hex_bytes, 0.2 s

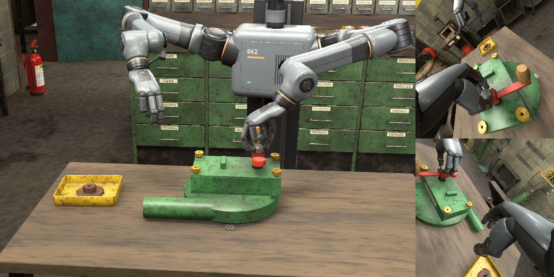R -161 519 1439, -1 100 0, 40 0 -92, 51, tips 17 13 123, 27 80 125, 6 80 125, -13 40 67. L 145 580 1366, 0 100 -1, 100 0 9, 23, tips 17 -28 123, 25 -67 124, 6 -67 124, -13 -42 57. Base. Camera 763, 0 38 93, 100 0 0

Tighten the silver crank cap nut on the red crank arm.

8008008008008008007838008008008008008008008008008008008007FA7FE800805809C8DE9E800800800800800800800800800800800800800800800
